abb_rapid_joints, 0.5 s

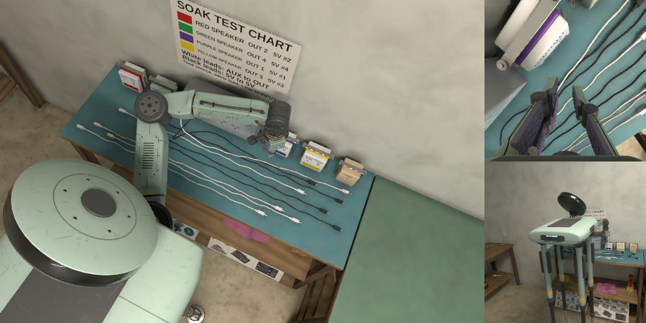R joints -34 107 81 106 -104 -93 -28, 678 -170 111, 8 0 -100, -72 -69 -6, 20. Torso joints 592. Base. Camera 87 -270 1225, 41 13 -90, 44 -90 7
MoveAbsJ [-34.2,106.7,80.5,106.3,-104.4,-93.0,-27.5], vmax, fine, tool0;
g_MoveTo 20.1;
Set_torso [591.7];
Set_base [0.0,0.0,0.0];

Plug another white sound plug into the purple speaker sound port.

MoveAbsJ [-12.8,105.6,85.5,93.4,-100.5,-92.1,-15.8], vmax, fine, tool0;
